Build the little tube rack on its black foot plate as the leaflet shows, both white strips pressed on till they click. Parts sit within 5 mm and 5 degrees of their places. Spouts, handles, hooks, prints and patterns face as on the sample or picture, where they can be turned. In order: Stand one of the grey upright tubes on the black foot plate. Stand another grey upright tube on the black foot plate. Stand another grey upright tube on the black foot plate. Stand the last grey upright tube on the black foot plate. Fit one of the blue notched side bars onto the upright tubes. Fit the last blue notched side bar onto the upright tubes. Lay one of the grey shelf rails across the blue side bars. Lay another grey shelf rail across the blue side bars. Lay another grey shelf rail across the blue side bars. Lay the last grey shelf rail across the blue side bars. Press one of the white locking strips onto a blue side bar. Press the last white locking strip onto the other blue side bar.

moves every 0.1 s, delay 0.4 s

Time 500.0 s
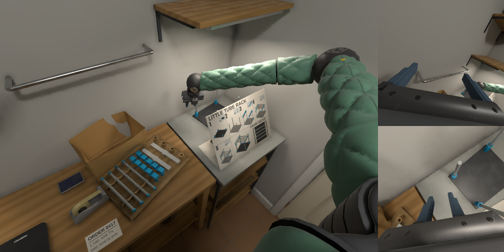C545 R502660448490591539597500526035e615564374 L372533331504507600600494497110e315548164 E478545

R471514452499487500500e482511506
R473513454500485500500e482509506
R474514452499484500500e481509506
R474514451499483500500e482511505
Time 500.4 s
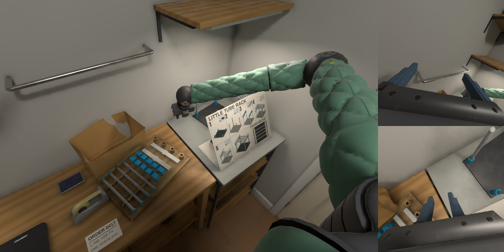C545 R489666429487592538594499534035e610568376 L372533331504507600600494497110e315548164 E478545

R475513452499483500500e480512505
R476514450499483500500e478510506
R477513452500485500500e476511506
R477512451500487500500e475514505
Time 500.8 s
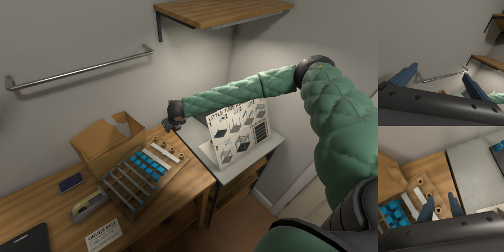C545 R477672409479592534585499553035e604571378 L372533331504507600600494497110e315548164 E478545

R480511456499490500500e476514504
R484509463499494500500e478513503
R490506474e483511502
R494503482500499500500e487507502
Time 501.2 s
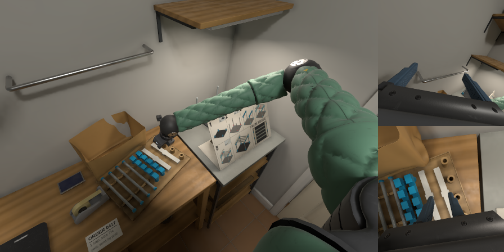C545 R466678389472592527570500572035e596576380 L372533331504507600600494497110e315548165 E478545

R498501492
hold
hold
hold
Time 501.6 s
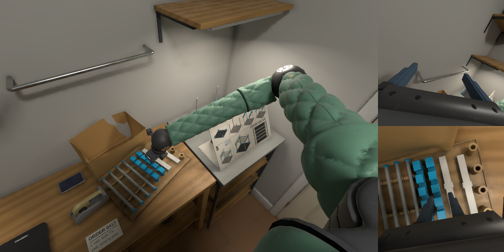C545 R458683373470592524562500578035e589581382 L372533331504507600600494497110e315549165 E478545

R498501502500500501496
R494504505
R489509508500499500500
R487512509
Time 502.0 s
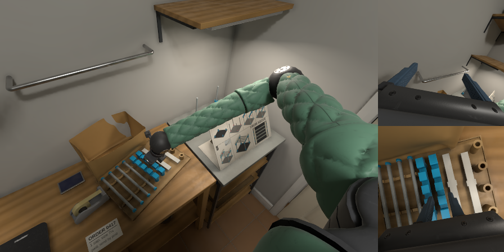C545 R457683371470592524562500579035e587582382 L372533331504507600600494497110e315549165 E478545

R490515508
R493516505
R497513503e489507500
R499509502
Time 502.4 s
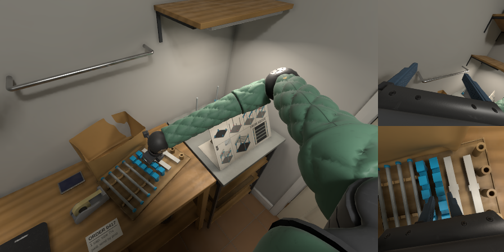C545 R454686374470592523561500579031e585583382 L372533331503507600600494497110e315549165 E478545

hold
R501501499
hold
R501499499500500500469
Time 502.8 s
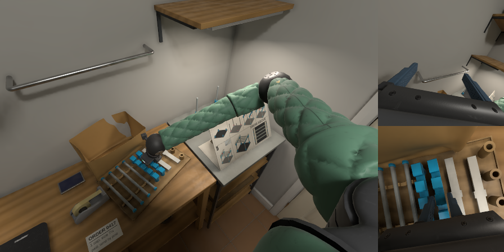C545 R451693376470592523561500579031e580587382 L372533331504507600600494497110e315549165 E478545

hold
hold
hold
R503495499
R507489498
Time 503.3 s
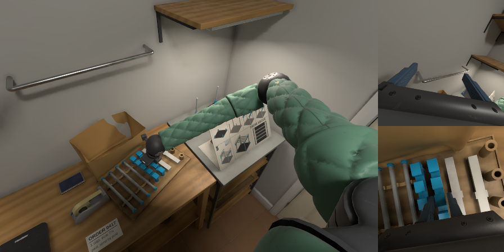C545 R451694377470592523561500579031e580588382 L372533331504507600600494497110e315549165 E478545

R513478498
R521465499e521479501
R529460507e528471500
R535461518500502500500e534471497
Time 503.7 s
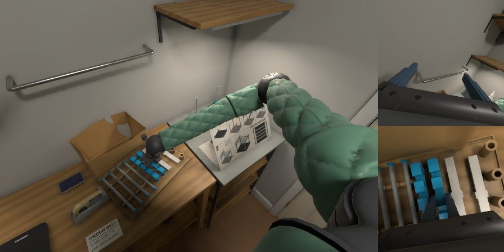C545 R451693376470592523561500579022e580588382 L372533331504507600600494497110e315549165 E478545

R537465527e536473494
R536469532500503500500e534474493
R536472535500503500500e531475492
R537473536500503500500e531478490
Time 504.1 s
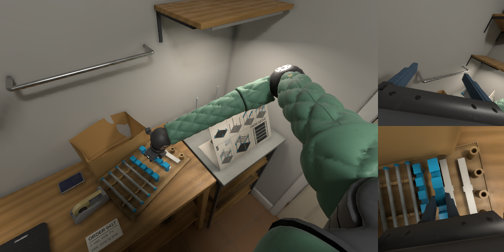C545 R459681377470592524561500579022e590579382 L372533331504507600600494497110e315549165 E478545

R536473536500502500500e530480489
R537472537500503500500e529481488
R537474536500503500500e526483488
R538474538500503500500
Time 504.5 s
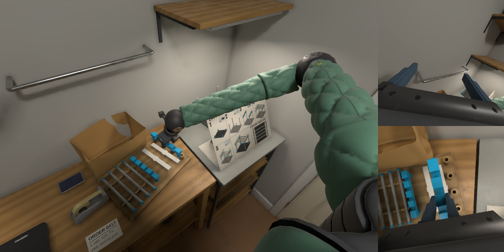C545 R474668390470592525564500577022e606567378 L372533331504507600600494497110e315549165 E478545

R538477538500503500500
R538478539
R538482539500502500500e516492490
R538484540501503500500e513491492
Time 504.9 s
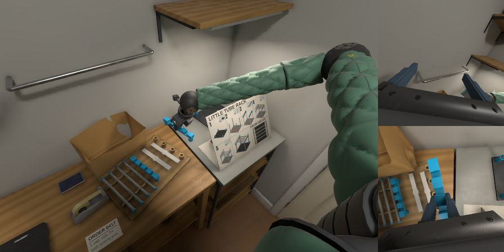C545 R489657406471592526567500574022e621559372 L372533331504507600600494497110e315548164 E478545

R538486542e511494493
R539490542500502500500e507498493
R538495542500502500500e505501497
R537500542e502503499
